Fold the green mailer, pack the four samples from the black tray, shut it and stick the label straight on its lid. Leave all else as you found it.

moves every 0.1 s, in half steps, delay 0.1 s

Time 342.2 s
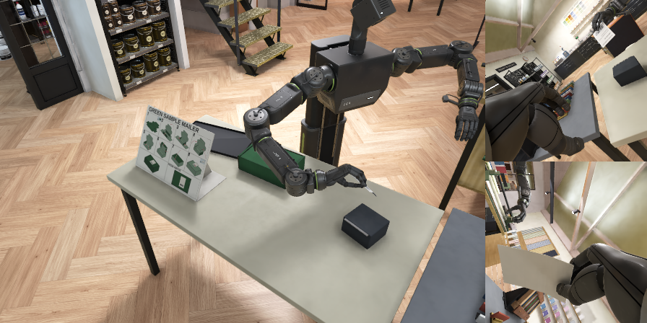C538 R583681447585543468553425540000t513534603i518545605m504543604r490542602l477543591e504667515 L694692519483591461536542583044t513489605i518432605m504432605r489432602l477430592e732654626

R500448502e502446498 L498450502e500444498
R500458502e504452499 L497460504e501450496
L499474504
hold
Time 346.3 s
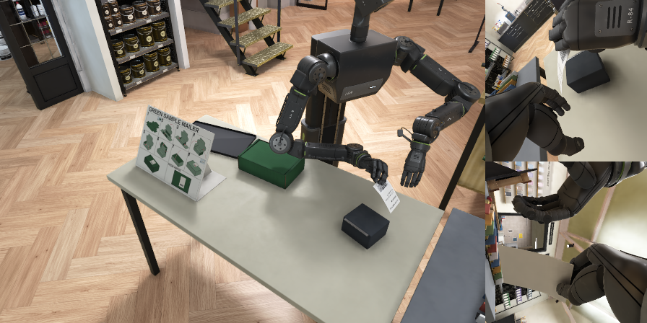C538 R610707474483526405559425469000t513534603i518545605m504543604r490542602l477543591e530708544 L640716488504600507549492587044t513489605i518432605m504432605r489432602l477430592e707670554

B500505482
B501506475
B501508468
B501510461
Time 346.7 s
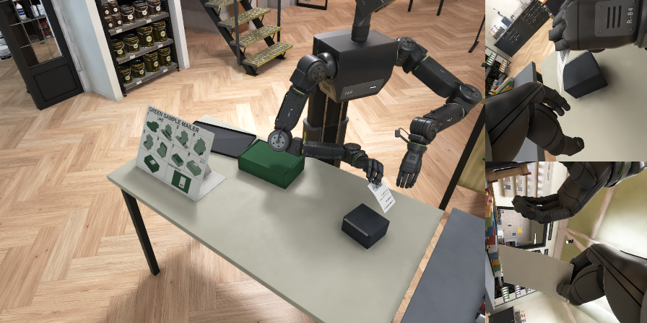C538 R605707474479526406557425467000t513534603i518545605m504543604r490542602l477543591e529708548 L636716487504600507553492584044t513489605i518432605m504432605r489432602l477430592e706670550

B501512454
R501498504 B502513447
B502514442
B502516436
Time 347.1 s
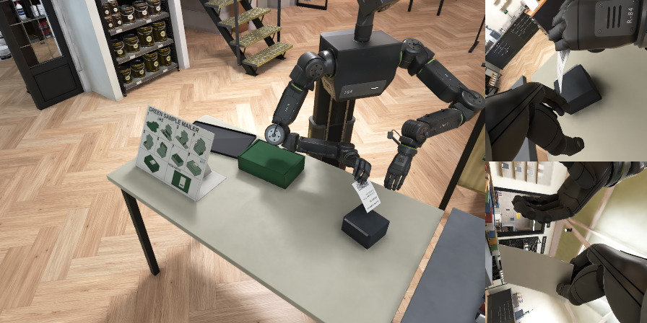C538 R591707476465526410551425458000t513534603i518545605m504543604r490542602l477543591e527708559 L624716485505600506565492575044t513489605i518432605m504432605r489432602l477430592e703670538

B502517431
B503518427
B503519424
B503520420
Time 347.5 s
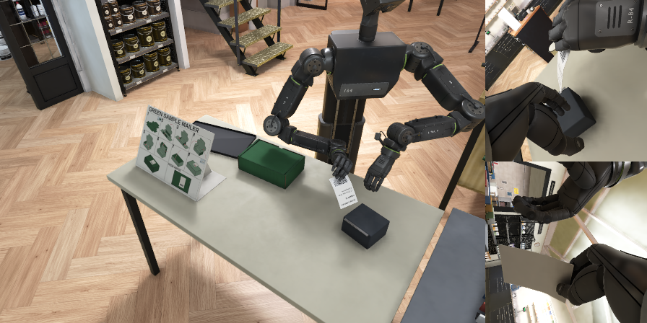C538 R573707483448526419542425449000t513534603i518545605m504543604r490542602l477543591e527708577 L607716485507600505579492561044t513489605i518432605m504432605r489432602l477430592e696670521

B503521417
B504522415
B504522414
B503522413
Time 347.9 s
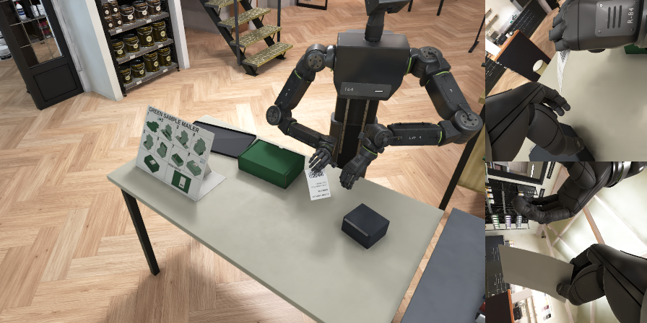C538 R554707495429526434528425440000t513534603i518545605m504543604r490542602l477543591e532708597 L587716489508600503591492540044t513489605i518432605m504432605r489432602l477430592e682670502

B503521413
B503521413
B504521415
B503521417
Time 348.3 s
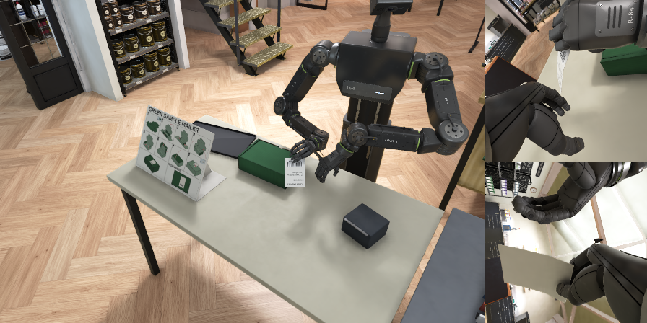C538 R538707513415526454512425435000t513534603i518545605m504543604r490542602l477543591e542708616 L568716498508600501598492515044t513489605i518432605m504432605r489432602l477430592e663670487

B503520419
B503520422
B503519426
B502517431
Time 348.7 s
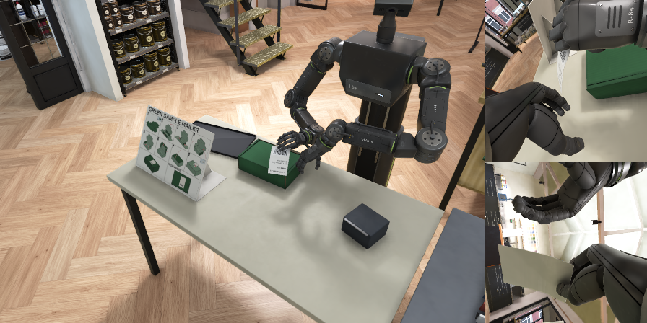C538 R527707532407526475497425434000t513534603i518545605m504543604r490542602l477543591e556708632 L553716511508600499599492492044t513489605i518432605m504432605r489432602l477430592e643670477

B502516435
B502515441
B502514446
B502512453
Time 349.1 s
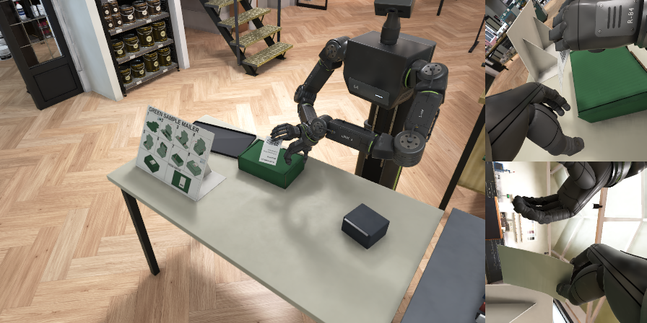C538 R522707548404526493485425436000t513534603i518545605m504543604r490542602l477543591e569708642 L544716523508600498596492474044t513489605i518432605m504432605r489432602l477430592e625670473

B501510459
B501508466
B501506473
B501505481
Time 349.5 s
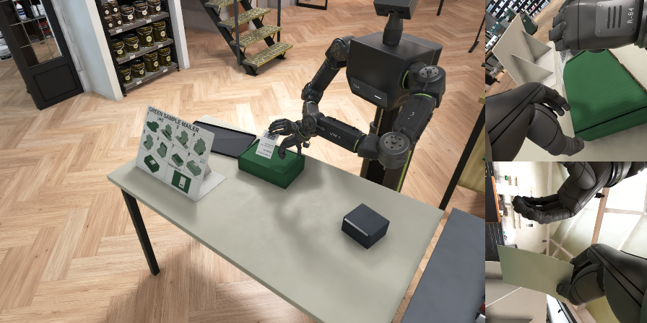C538 R520707559404526504477425438000t513534603i518545605m504543604r490542602l477543591e579708647 L539716531508600497592492463044t513489605i518432605m504432605r489432602l477430592e613670473

B500503489
hold
Rt502505499i500497499
hold
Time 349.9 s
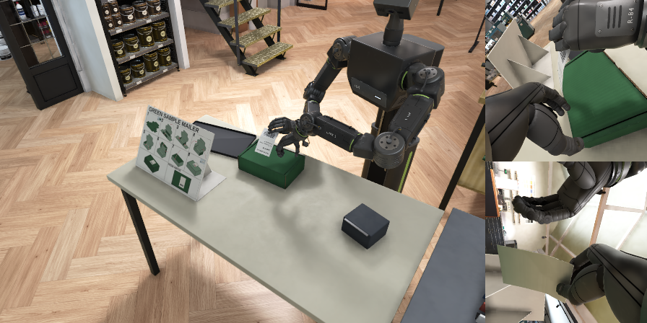C538 R520707561404526507476425438000t513534603i518545605m504543604r490542602l477543591e582708648 L538716533508600497591492460044t513489605i518432605m504432605r489432602l477430592e610670473

hold
hold
R502500500 L502500500
R499508504498500498500 L497504506
R497518508497498493500 L490510512
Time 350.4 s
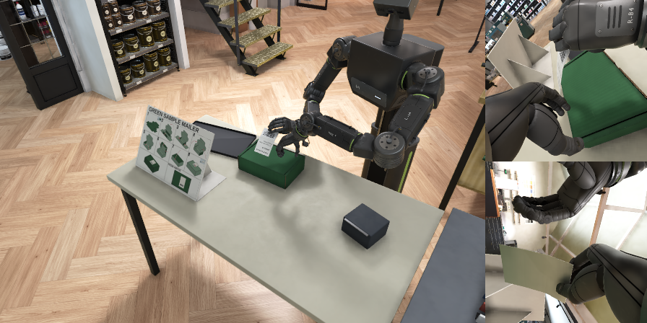C538 R520707561404526506476425438000t513535603i518545605m504543604r490542602l477543591e582708648 L538716533508600497591492460044t513489605i518432605m504432605r489432602l477430592e610670473

R490534512496498489500 L480518521500502500500
R487546516496496487500 L471524528
R489550518496496487500 L466526531
R495550519498498489500 L464526531
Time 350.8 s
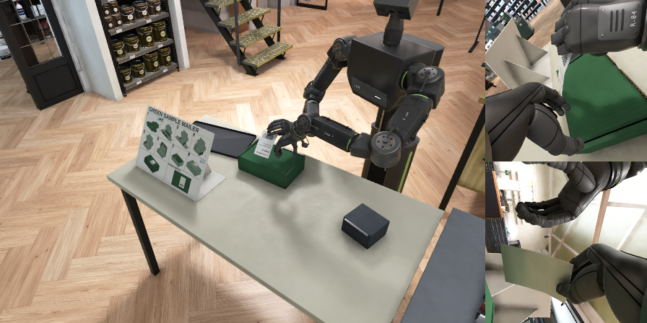C538 R519712563405531505473425440000t513535603i518545605m504543604r490542602l477543591e582708649 L535719536508600497591492460044t513489605i518432605m504432605r489432602l477430592e607672476

R503542517501498494500 L464524531
R511536516 L467522529
R518530513504500501500 L467522529
R518530511505500505500 L467522529
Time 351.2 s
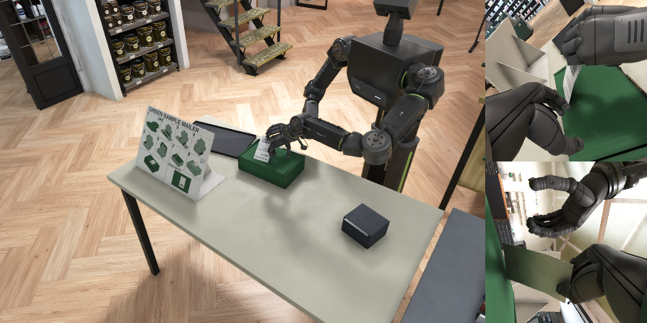C538 R518719565406535503470426439000t513535603i518545605m504543604r490542602l477543591e583707651 L529723540508600497591491459044t513489605i518432605m504432605r489432602l477430592e603674482

R519530509507500507500 L464522531
R517528507506500511500 L464520531
R515524507 L469518525
R512518504503500509500 L476514520
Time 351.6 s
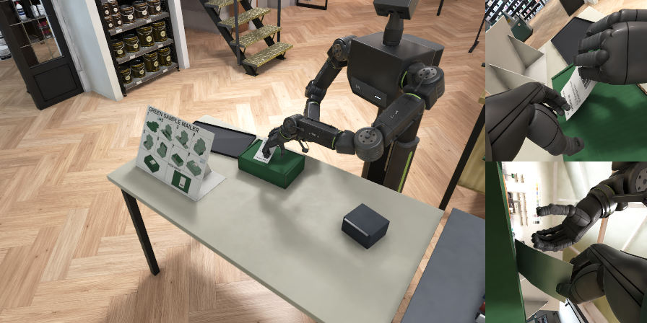C538 R521724567405532505473427437000t513535603i518545605m504543604r490542602l477543591e585707652 L523727545508600497591491460044t513489605i518432605m504432605r489432602l477430592e598675489

L487508514
R506504501
L500500502
hold
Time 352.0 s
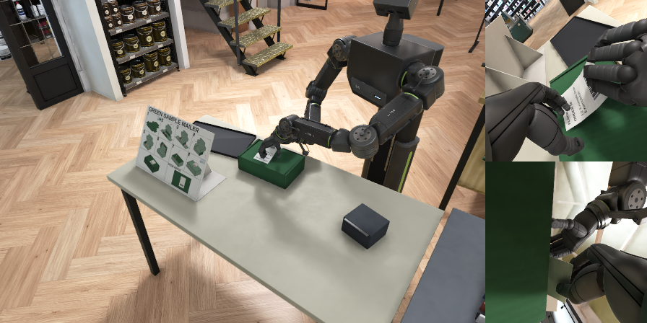C538 R522726568404528505475427436000t513535603i518545605m504543604r490542602l477543591e585708652 L520729548508600497591491460044t513489605i518432605m504432605r489432602l477430592e596676493

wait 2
L497502504
L490506509
L486510514
L486514514
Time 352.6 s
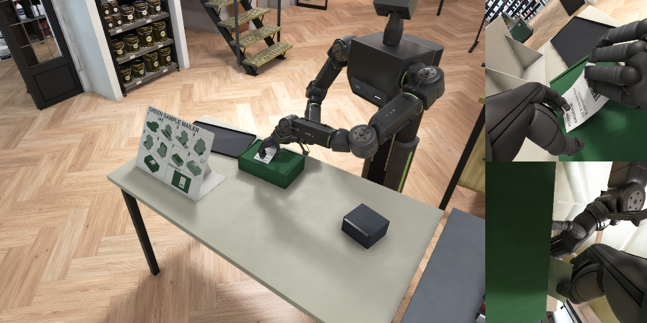C538 R522726568404528505475427436000t513535603i518545605m504543604r490542602l477543591e585708652 L520729548508600497591492460044t513489605i518432605m504432605r489432602l477430592e596676494

L490516511
L497518506
L500516502
L502512500
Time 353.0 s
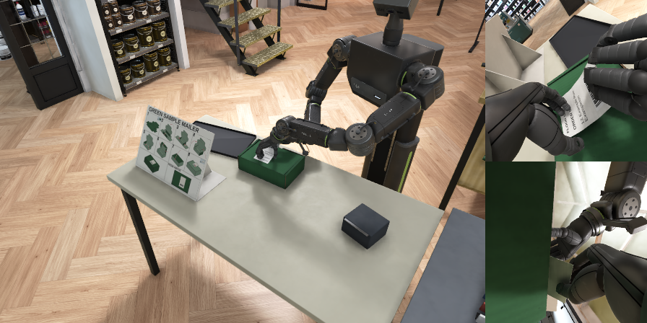C538 R522726568404528505475427436000t513535603i518545605m504543604r490542602l477543591e585708652 L517732550508600497591491460044t513489605i518432605m504432605r489432602l477430592e594677497

L502508500
hold
hold
hold
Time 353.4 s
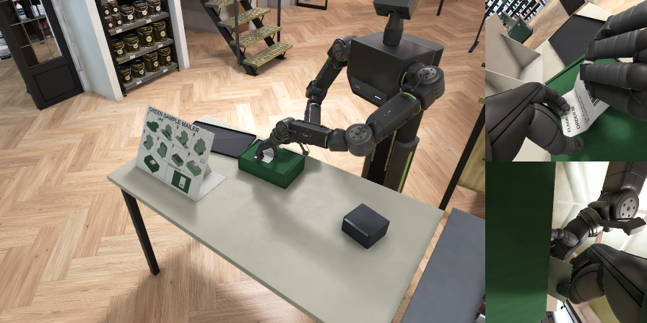C538 R522726568404528505475427436000t513535603i518545605m504543604r490542602l477543591e585708652 L517733550508600497591492460044t513489605i518432605m504433605r489432602l477430592e595677498

hold
L504502499
L504504499
hold
Lm499500501
L502506498
hold
L502506498498500498500m500499501
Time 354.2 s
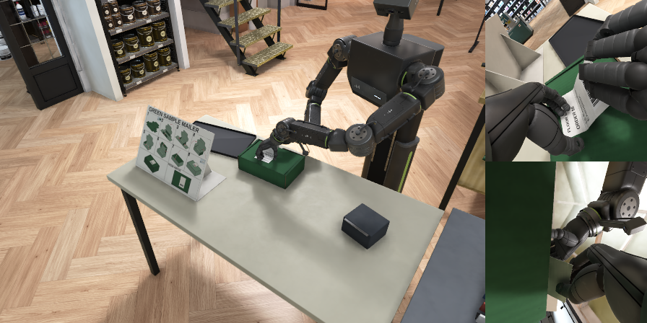C538 R522726568404528505475427436000t513535603i518545605m504543604r490542602l477543591e585708652 L517734551507600497591492459043t513489605i518433605m503433605r489432602l477430592e595677498

Rm500496498r500499500l500499500
hold
Li500499500
Rt501504499m500497498
R502500498t500501500i500499500m500499500 Lm500498501
R502500498500500502500t500499500i500501500m500501500r500501500l500501500 Li500498500
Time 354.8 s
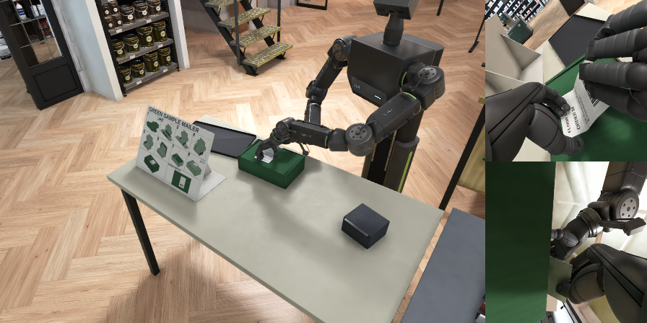C538 R522726568404528505475427436000t513534604i518545605m504543604r490541602l477542591e585708652 L517734551507600497591492459043t513489605i518433605m503433605r489432602l477430592e595677498

Rt500499500i500502500m500502500r500502500l500502500
R503500496497500504500t500498500i500502500m500502500r500503500l500503500 Lm500497502
R503500496495500503500t500497500i500503500m500503500r500504500l500504500
R503500496495500503500t500493500i500506500m500507500r500508500l500506500 Li500498501
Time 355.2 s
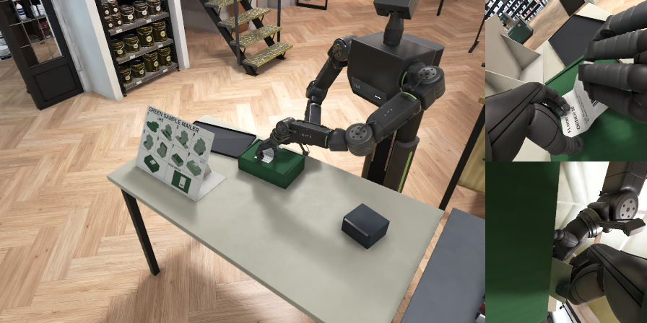C538 R522726567404527505476426437001t513532604i518547605m504545604r490543602l477544591e585708651 L517734551507600497591492459043t513489605i518432605m503433605r489432602l477430592e595677498

R503500496495500503500t501489500i500508500m500510501r500514500l500512500
Rt501488500i500507500m500509501l500510501
R506502503t500489500m500506501l500508501
R507504507498500502500i500502500l500505500 Lm499496501
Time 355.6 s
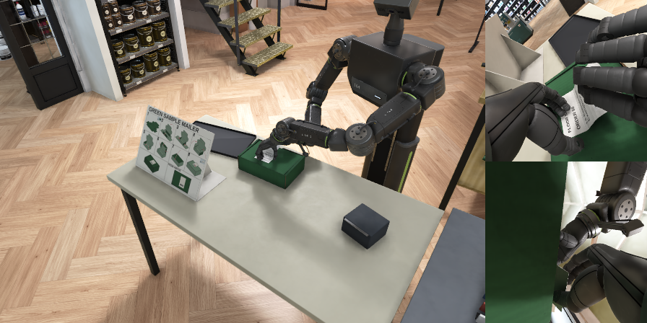C538 R523726567403526504477424439021t513521604i518555605m504554605r490556602l477555592e585708650 L517733551507600497591492459044t513489605i518432606m503433606r489432602l477430592e595677498

R512506514t500495500 L504506499i500500499
R513506516t499498500m500501500
R517506521
R520506524t496502500
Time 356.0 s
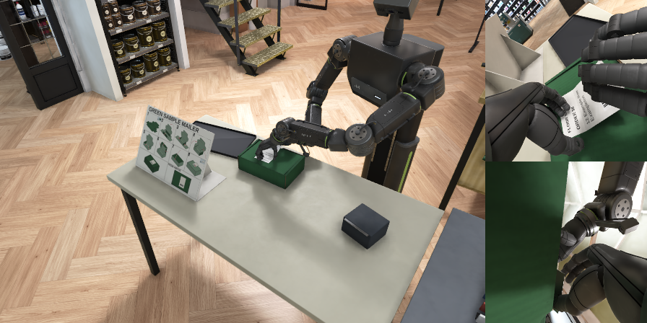C538 R524728569403525504478424439027t514516604i518556605m504556605r490557602l476559592e586708651 L517733551507600497591492459044t513489605i518432605m503433605r489432602l477430592e595677498

R524506528t499505500 Li500501500
R525504533 Lm500496501
R528504537498500498500e527490533
R532504542495498491500e530486539
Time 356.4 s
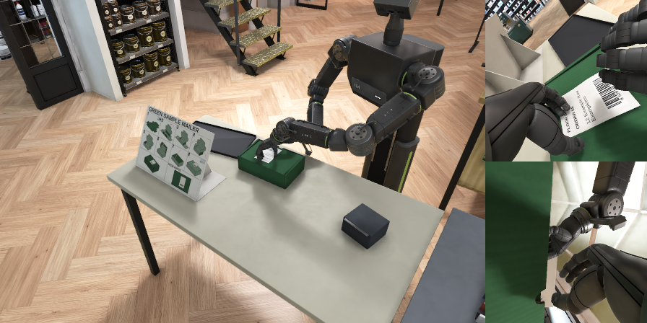C538 R527728573403525504478424439023t513521604i518556605m504557605r490557602l476559592e588707655 L517734551507600496591492459044t513489605i518432605m503432605r489432602l477430592e595677498

R528506539487496480500
R521510534477492466500 Lm500496502
R514514527469490454500
R508518524465488445500
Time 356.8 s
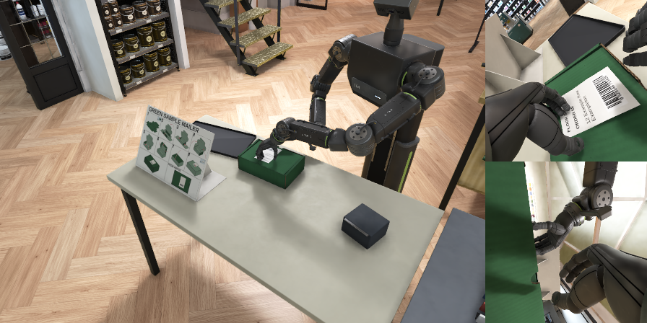C538 R531730579406534500472423443023t513521604i518556605m504557605r490557602l476559592e592704662 L517734551507600496591492459044t513489605i518433605m503432605r489432602l477430592e595677498

R507520521463486441500
R507520521463486441500 L502506498
R505522519465486441500
R503524517467488446500
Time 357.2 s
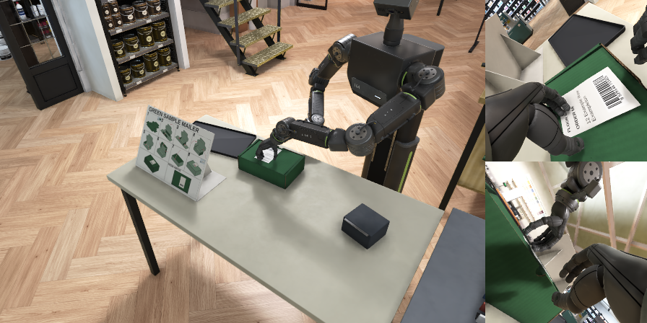C538 R533734582421559485452424456023t513521604i518556605m504557605r490557602l476559592e591698669 L517733551507600496591492459044t513489605i518433605m503432605r489432602l477430592e595677498

R499530508475490457500 Lm501496502
R494536497483494471500
R491536490
R492530488
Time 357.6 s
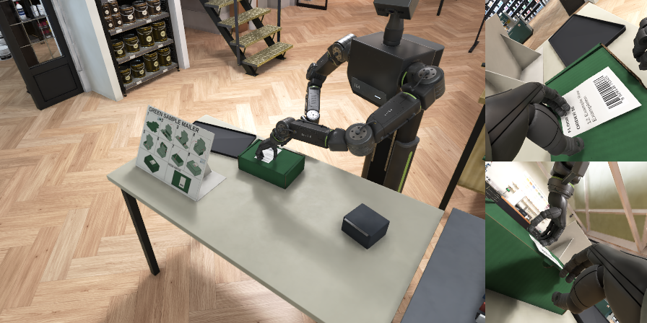C538 R533739583440574469436432464023t513521604i518556605m504557605r490557602l476559592e588693673 L517733551507600496591492460043t513489605i518433605m504433605r489432602l477430592e594677498

R495520491498500498500
Lm500495501
hold
hold
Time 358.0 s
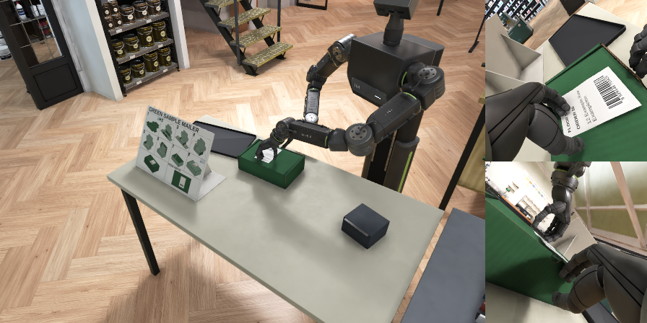C538 R532743582441574468434433465023t513521604i518556605m504557605r490557602l476559592e588695671 L517733550507600496591492460043t513489605i518433605m504433605r489432602l477430592e595677498

Lm500495502
hold
L504504499
L506504503
L509504508m500494502
L516504515
L520504524
L527504531m500496501
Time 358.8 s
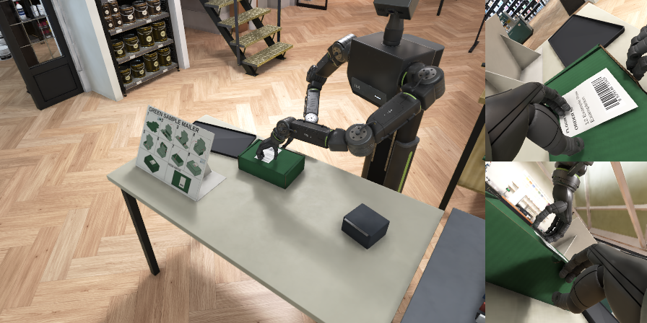C538 R532743582441574468434433465023t513521604i518556605m504557605r490557602l476559592e588695671 L518733552507600496591492460044t513489605i518433605m503431606r489432602l477430592e595678498

L529504535
L530504538m501499501
L532504538
L532504538m501501500
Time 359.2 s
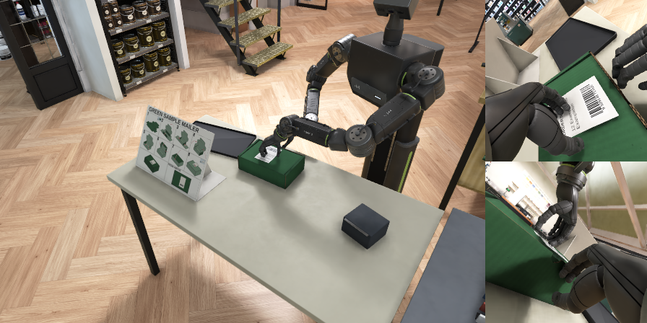C538 R532743582441574468434433465023t513521604i518556605m504557605r490557602l476559592e588695671 L522733557507600496591492460045t513489605i518433605m502429606r489432602l477430592e595679499

L534504538m501501500
L534504538m502502500
L532502538
L531502536m501502500
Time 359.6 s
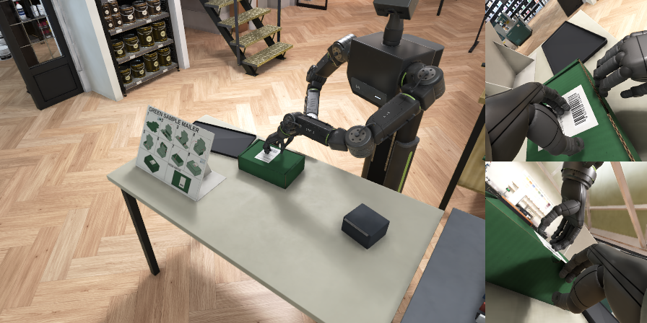C538 R532743582441574468434433465023t513521604i518556605m504557605r490557602l476559592e588695671 L526734563508600496591492460045t513489605i518433605m504430606r489432602l477430592e596681500

L527502533
L522502526
L517502519m500501500
hold
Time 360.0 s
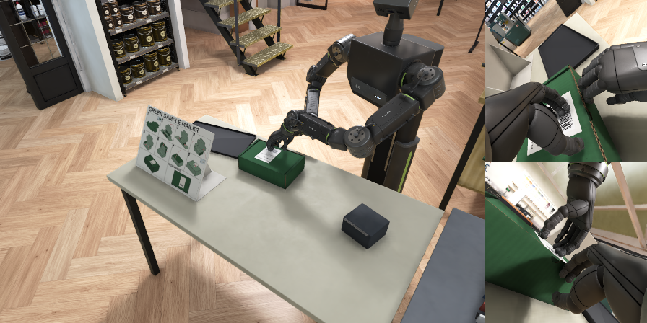C538 R532743582441574468434433465023t513521604i518556605m504557605r490557602l476559592e588695671 L530734568508600496591491460044t513489605i518433605m504432605r489432602l477430592e596682502

L507500505
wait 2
Lm499499500
hold
R504496501 L502498498
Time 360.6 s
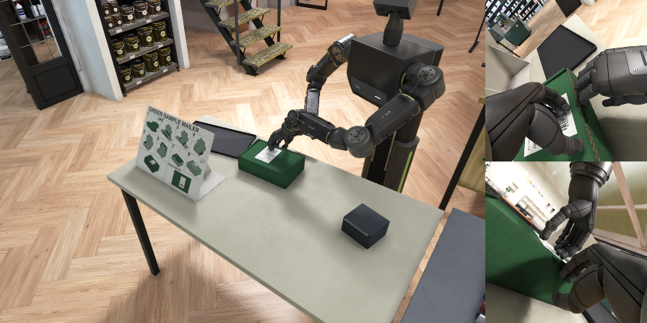C538 R532743582441574468434433465023t513521604i518556605m504557605r490557602l476559592e588695671 L531734569508600496591491460043t513489605i518433605m504433605r489432602l477430592e596683502

R507490505 L502490498
R512480514t500496500i500505500m500504500r500504500l500504500 L505480497t500503500i500497501m500496501r500497500l500498500
R513464529t500491500i500510500m500510500r500510500l501508500 L509460495t500509500i500492500m500491500r500492500l500493499
R511450544t500486500i500515500m500515500r500512500l500515500 L518440491t500514500i500487500m500487500r500487500l499489497
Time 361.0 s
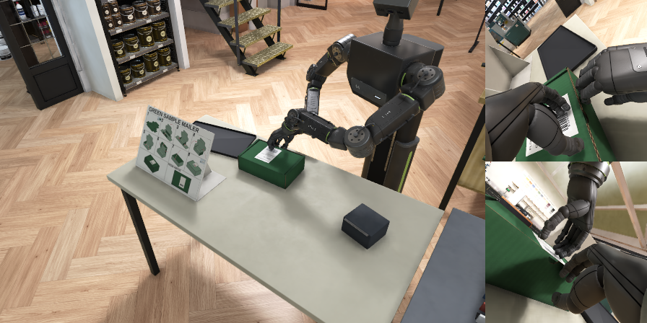C538 R533741583441575468434433465026t513520604i518558605m504558605r490559602l476561592e588694672 L531733568508600496591491460047t512490605i518431606m503431606r489431602l477429592e596682502

R497438556t500483500i500517500m500517500r500514501l501515499 L533422483t500517500i500485500m500484500r500484500l499487495
R483432566t500481500i500518500m500518500r500518500l500514497 L549412474t500515499i500488500m500486500r500485500l499489495e502454441
R466430571t500481499i500518499m500518500r500519500l500512495 L563406464i500493499r500491500e501426423
R456430572m500513500r500513499l500510496 L570404459i500496498r500496500e498398416
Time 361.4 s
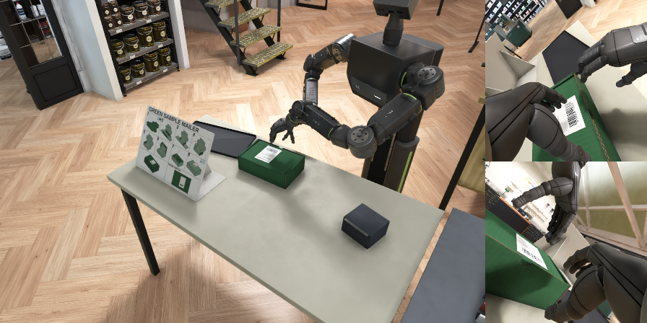C538 R532732592441575468434433465067t513500604i518579605m504579605r489578603l477579590e586684680 L536721566508600496591492460081t513508604i518414605m503413606r489412602l476414587e596679497

R452432569m500508500r500508499 L574408458i500497499e499386421
R453438565 L572416459l500499500e504384430
R463448553l500502499 L560430468e510408443
R471462538r500501500 L545448475e509428461
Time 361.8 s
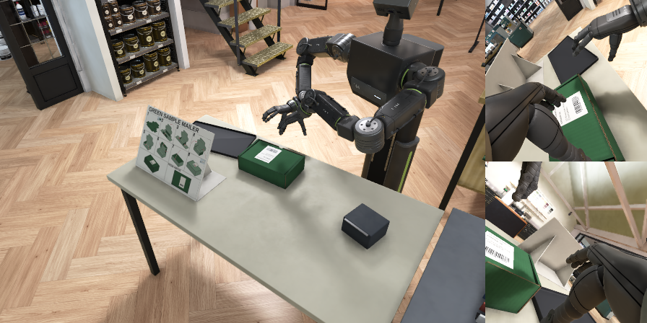C538 R524722603442575468434433465081t513490603i518589604m504590605r489589602l477587586e577665687 L546707560507600496591492460081t513511603i518412605m503411606r489410602l476412586e596663484

R484476522 L529468485e506454477
hold
hold
hold
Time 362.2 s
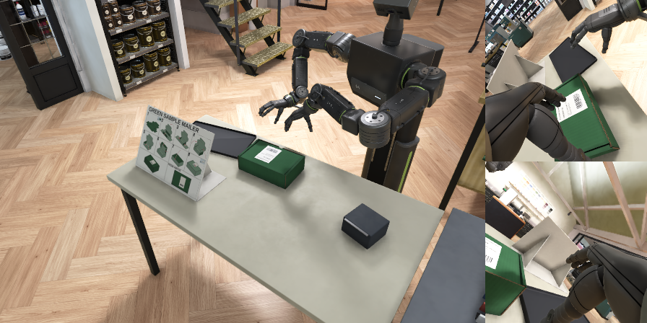C538 R521718607441575468434433465081t513490603i518589604m504590606r489590602l477588586e571654687 L550702557508600496591491460081t512511603i518411604m503411606r489410602l476412586e597654479

hold
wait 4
R504496499
hold
hold
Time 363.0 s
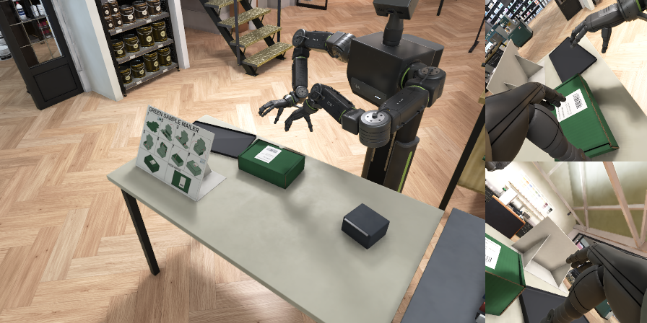C538 R521718607441574468434433465081t513490603i518589604m504590606r489590602l477588586e571654687 L550702557508600496591491460081t512511603i518411604m503411606r489410602l476412586e597653479

hold
hold
hold
hold
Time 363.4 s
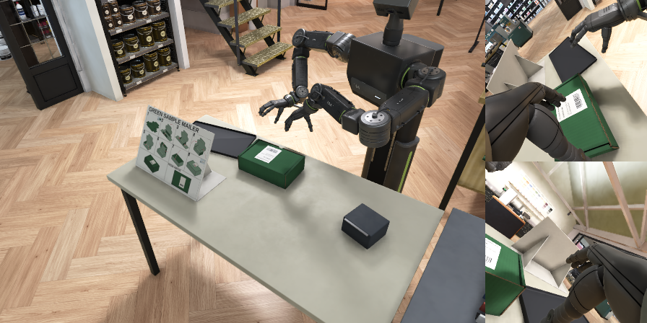C538 R521718607441574468434433465081t513490603i518589604m504590606r489590602l477588586e571654687 L550702557508600496591491460081t512511603i518411604m503411606r489410602l476412586e597653479

hold
hold
hold
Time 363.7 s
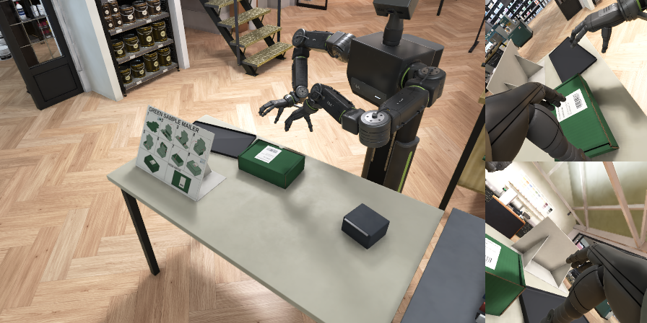C538 R521718607441574468434433465081t513490603i518589604m504590606r489590602l477588586e571654687 L550702557508600496591491460081t512511603i518411604m503411606r489410602l476412586e597653479

hold
hold
hold
hold
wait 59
done
